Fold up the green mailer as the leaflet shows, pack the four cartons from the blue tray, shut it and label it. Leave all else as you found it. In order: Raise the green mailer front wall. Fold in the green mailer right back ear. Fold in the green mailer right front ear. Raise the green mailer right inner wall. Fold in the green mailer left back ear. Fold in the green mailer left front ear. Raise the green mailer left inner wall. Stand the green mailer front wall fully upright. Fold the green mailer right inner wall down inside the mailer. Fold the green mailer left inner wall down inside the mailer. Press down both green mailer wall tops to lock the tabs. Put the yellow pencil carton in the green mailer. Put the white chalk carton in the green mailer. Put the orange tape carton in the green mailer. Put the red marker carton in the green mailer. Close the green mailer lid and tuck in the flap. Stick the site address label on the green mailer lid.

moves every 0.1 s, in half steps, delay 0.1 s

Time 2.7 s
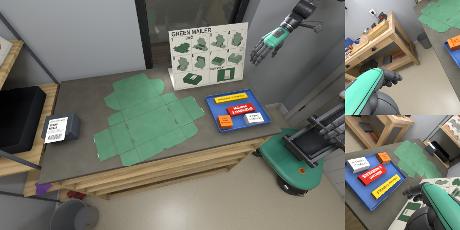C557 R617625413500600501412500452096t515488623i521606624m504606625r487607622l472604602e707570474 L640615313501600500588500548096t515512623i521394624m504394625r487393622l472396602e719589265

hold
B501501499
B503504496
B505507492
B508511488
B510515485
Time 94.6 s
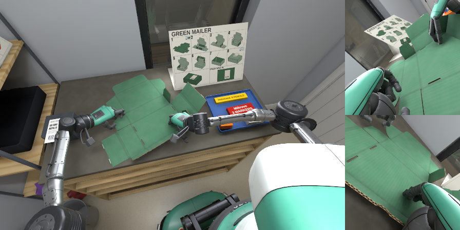C557 R510666335501600499441501581096t515483620i521604625m504603625r488607621l472603603e609623328 L439663345526593527436537433019t517477606i517430608m506456574r490460566l478461560e436614243

Rm501496503 L486514499487512513500
Rm501497502 L480524498484516519500
L480532498482518520500
Rm501498501 L486536497484516517500
Rt500501500m501499501 L493534500492510510500
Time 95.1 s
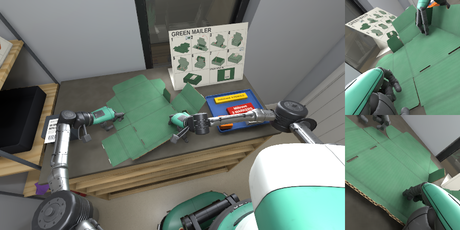C557 R510666335501600499441501581096t514483620i521604625m504603626r488607621l472603603e609623328 L434670343515598512423519439019t517477607i517430608m506456574r490460566l478461560e441613253

L498526501
Rm501500502 L499514503
L499510503
hold
Rm502500501 Lt500501501
L501508506
Rm501501501 L508508509501500497500
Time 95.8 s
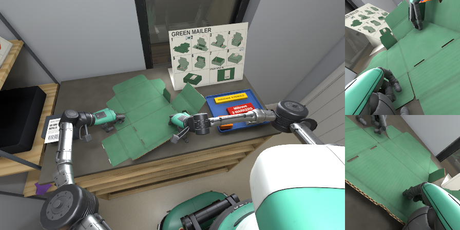C557 R510666335501600499441501581096t514484620i521604625m504604626r488607621l472603603e609623328 L434672343513599511422517440018t517477606i517430608m506456574r490460566l478461560e442613254

L512506512
Rm501502501 L513506513501500495500
L511506510
Rt501500500m502503500 L506506506
hold
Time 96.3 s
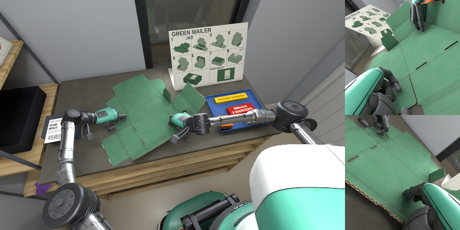C557 R510666335501600499441501581096t514484620i521604625m504604626r488607621l472603603e609623328 L436672344515598511422519440020t516478607i517430608m506456574r490460566l478461560e442614255

Rm502503500
hold
Rm502503501 L504506507500502500500t500499501
Rm502504501 L504504507498502501500
R501520502t499501501 L506500506497500502500t500498500
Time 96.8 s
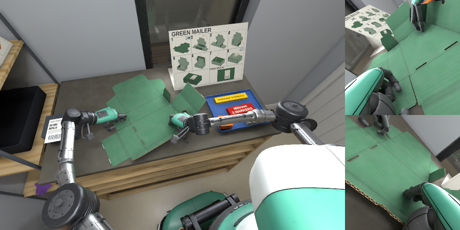C557 R510666335501600499441501581096t515483620i521604625m504605625r488607621l472603603e609623328 L436671345514598511421518441021t516479607i517430608m506456574r490460566l478461560e443613255

L504496507494500506500
L504496507496500505500t501496499
Rm501505501
L503500505500500500500t501496498
Lt502495498
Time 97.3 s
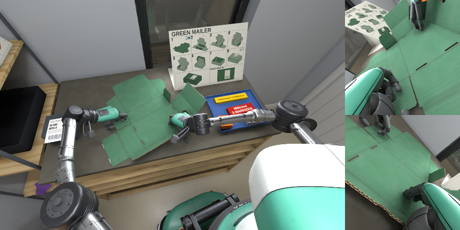C557 R510666335501600499441501581096t515484621i521604625m504605625r488607621l472603603e609623328 L437671345511599508421513440021t516479608i517430608m506456574r490460566l478461560e442612255

Rm502506500 L503500505
Lt502495498
L506498506498500501500t502494498
Rm502507500 L507492508496500505500
L507490508496500505500t502494498
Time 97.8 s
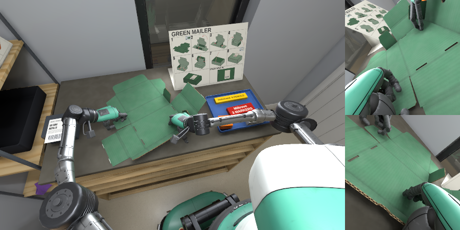C557 R510666335501600499441501581096t514484621i521604625m504605625r488607621l472603603e609623328 L436670345509599507421512440020t516478607i517430608m506456574r490460566l478461560e442612255

hold
Rt500500499 Lt502494498
Rm502507500
Rt500499500
L509498506498500501500t502494498
Rt500501501m502507500 L511492507495500503500t503494498
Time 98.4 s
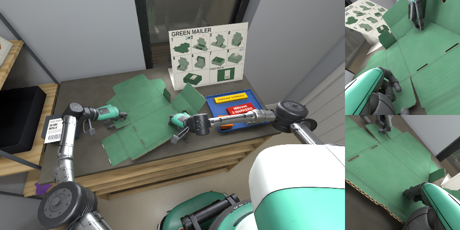C557 R510666335501600499441501581096t514483620i521604625m504606625r488607621l472603603e609623328 L436669345507600506421509440019t516478606i517430608m506456574r490460566l478461560e442611255

Rt500503502m502507500 L511488510494500506500
Rt501504503m502507500 L505488509494500506500t500501501
L503492505498500504500t498504502
Rt500502501
hold
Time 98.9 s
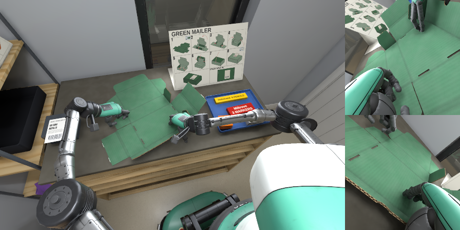C557 R510666335501600499441501581096t515487623i521604625m504607625r488607621l472603603e609623328 L439666346503600503420504440017t517476606i517430608m506456574r490460566l478461560e442608256

Lt500501500
Lt500501500
hold
hold
hold
L496504505
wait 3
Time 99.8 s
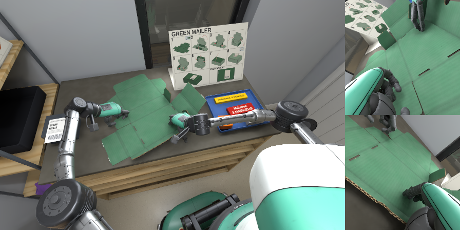C557 R510666335501600499441501581096t515488623i521604625m504606625r488607621l472603603e609623328 L438666346503600503420504440019t517477606i517430608m506456574r490460566l478461560e442608256

R505498492
R510470485
R509432488m500501500
R508402490m499495500 L501498497
R500396500m499494500e485450514
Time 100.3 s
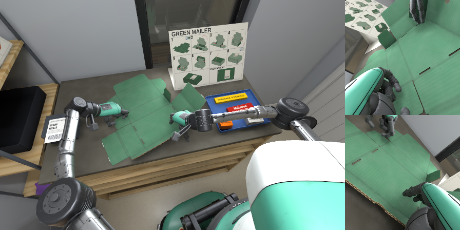C557 R512657332503600496441504580096t515488623i521604625m505612625r488607621l472603603e609620329 L438666347503600502420504440019t517477606i517430608m506456574r490460566l478461560e442608256

R486408515m499496500
R460446545496498498500
R440486571495498496500
R430506582495498496500
R431512584496498498500 L497502499
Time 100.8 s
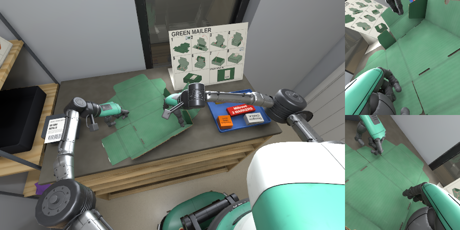C557 R501642345506600493440509579096t515488623i521604625m504607625r488607621l472603603e597611330 L438666346503600503420504440019t517477606i517430608m506456574r490460566l478461560e442608256

R433518582496498498500e429488487 L485504495505498492500
R437528578499498498500e429490482 L474510492510496485500
R452556557500498500500e447510483 L474520492511496487500
R473586533e471530487 L484530496506498491500
R490590515 L493530500502500496500
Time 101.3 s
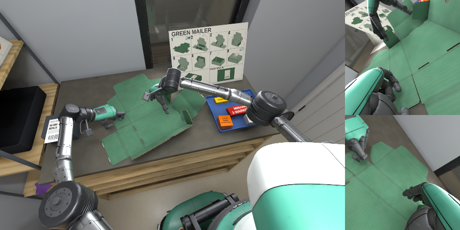C557 R487654361508599489439513578096t515488623i521604625m504607625r488607621l472603603e581612326 L433670345511599509423514438019t517477606i517430608m506456574r490460566l478461560e443612256

R500576504503500501500 L501524502
R502556499 L504514500
R499540498
R498524501
hold
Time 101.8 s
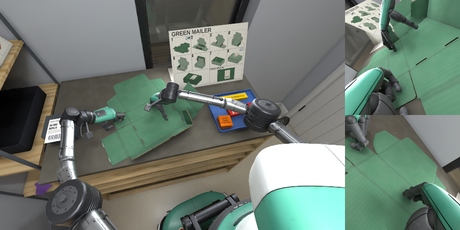C557 R487665362506599492438510578096t515488623i521604625m503606625r488607621l472603603e581617325 L433672345511599510422515439018t515476605i517430608m506456574r490460566l478461560e444613257

Lt502501502
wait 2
Rm501502501 Lt503501502
hold
Lt503502502
Rm501503502
L500512500
L501512502t503502502
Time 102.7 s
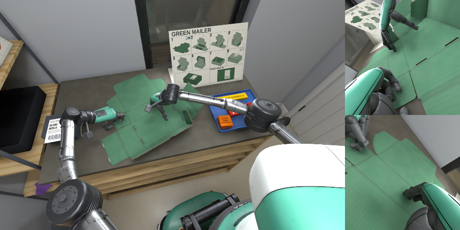C557 R487665362506600493438509578096t515488623i521604625m504605626r488607621l472603603e582617325 L433672345511599509422515439019t516477606i517430608m506456574r490460566l478461560e444613257

Rm502504501 L509510506501500497500
Rm502504500 L513510511t504502503
L514510512501500497500t503501502
Rm501505500 L513510511
hold
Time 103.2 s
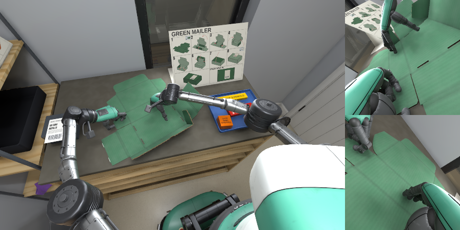C557 R487665362506600493439509578096t515488623i521604625m504605626r488607621l472603603e582617325 L436672347512599510423516439021t518479607i517430608m506456574r490460566l478461560e444614257

Rm501505500 Lt501499501
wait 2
Rm502506499 L506500506501500497500t500498501
L506488506501500495500t500497500
L507474508505500492500
L510466508507500489500t500495498
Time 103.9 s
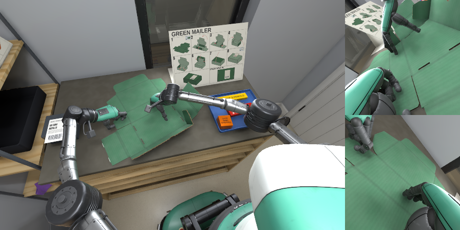C557 R487665362506600493439509578096t515488623i521604625m504605625r488607621l472603603e582617325 L436671347513599511423517439022t518481609i517430608m506456574r490460566l478461560e444614257

Rm502507500 L514462512513502483500t500494498
Rm502507500 L518462515515502479500t500493497e498498492
L522464517515500479500
L526468519514498480500t500492498
L530476522510492485500t500493499
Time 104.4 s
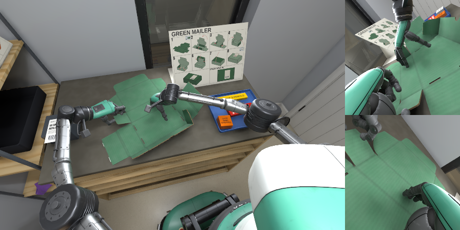C557 R487665362506600493439509579096t515488623i521604625m504608625r488607621l472603603e582617325 L439660349527594522426534442021t517479606i517429608m506456574r490460566l478461560e442613254

L532482525505486492500
Rm502504500 L533488527501484497500t500498500
Rm502503501 L529494525498484501500t500501501
L518498515t500503502
L507502508t499504503
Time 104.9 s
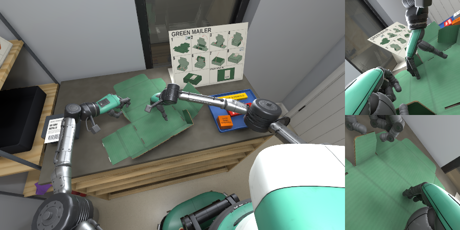C557 R487665362506600493439509578096t515488623i521604625m504608625r488607621l472603603e582617325 L447654355528591529436541435014t517472604i517429608m506456574r490460566l478461560e439613249

Rm502503500 Lt500504503
Lt500505503
Rm502502500 Lt500505503
Lt500505503
Lt500505503
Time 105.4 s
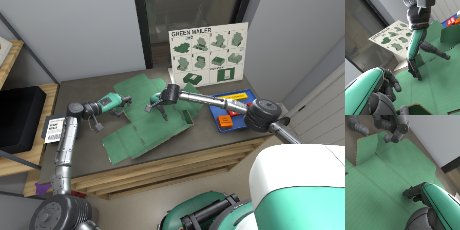C557 R487665362506600493439509579096t515488623i521604625m504608625r488607621l472603603e582617325 L448653356528591530436541435017t517475606i517430608m506456574r490460566l478461560e439613249

hold
Lt500505503
Rm502501501
hold
L513520513498492501500t500505502
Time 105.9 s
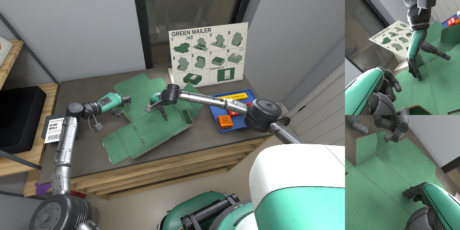C557 R487665362506600493439509579096t515488623i521604625m504608625r488607621l472603603e582617325 L448653355528591530436541435018t517476606i517430608m506456574r490460566l478461560e439612249

L531530528495482503500
Rm501500501 L538544533497474502500e498504492
L537546534504470495500e496512486
L533546527514478489500e502532487
Rm501501500 L531552521521490485500t500499500
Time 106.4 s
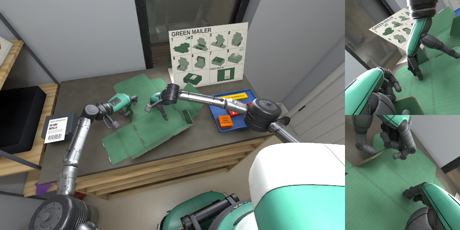C557 R487665362506600493439509578096t515488623i521604625m504607625r488607621l472603603e582617325 L455661362523591534450541424023t517481608i517429608m506456574r490460566l478461560e439616247

L518540515517498490500t500498500
L507520508509500495500t500497499
Rm502500501 L496480498502502499500t500497499
L488444488498506501500t500496499
L480424470498508501500t500497499
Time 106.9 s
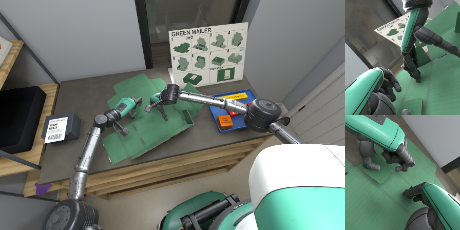C557 R487665362506600493439509578096t515488623i521604625m504607625r488607621l472603603e582617325 L459665364527586543454551427021t516479607i517429608m506456574r490460566l478461560e440621246

L480430444500510500500
L484446423502510499500e469470430
L491464412503508498500t500501500e472472414
L494474405502508496500
Rm501500502 L496476404502508496500
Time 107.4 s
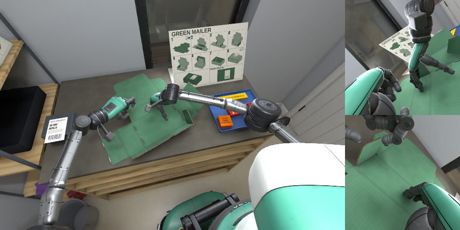C557 R487665362506600493439509578096t515488623i521604625m504607625r488607621l472603603e582617325 L455648346530585542449552432019t516477607i517429608m506456574r490460566l478461560e432611226

L496482432501508497500
hold
R502518499 L499502498
hold
hold
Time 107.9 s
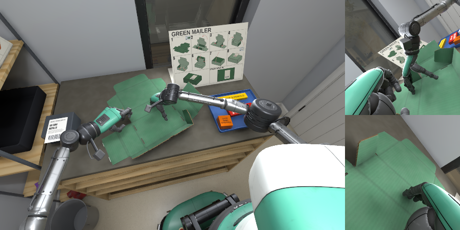C557 R487665362506600493439509578096t515488623i521604625m504607626r488607621l472603603e582617325 L455644334533585542447553434019t516477607i517429608m506456574r490460566l478461560e431610218

R503500498
R503472498
R501436497m501498500
R502404496m499499499
R516406481m499500499e514458512
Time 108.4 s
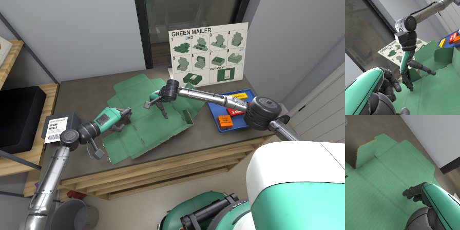C557 R487656362507599491438512578096t515488623i521604625m505606626r488607621l472603603e581612326 L454645334533585541447553434019t516477607i517429608m506456574r490460566l478461560e431610218

R531422463500502500500e535468516
R548456443503506501500e554490516
R560488429504508502500e569510514
R569510421502508503500e572520510
R570516418502508503500e569522505
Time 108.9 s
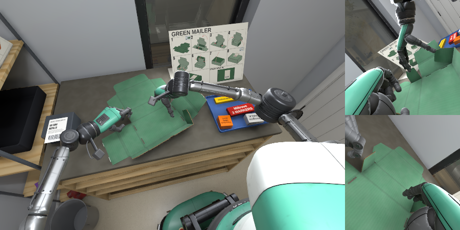C557 R496643351505600493441509580096t515488623i521604625m504606626r488607621l472603603e592609330 L455645334533585541447553434019t516477607i517429608m506456574r490460566l478461560e431610218

R557538433504506502500e554526500
R539570453503504501500e539536495
R521588476e525540492
R505590492e513538490
R499574498e504530491
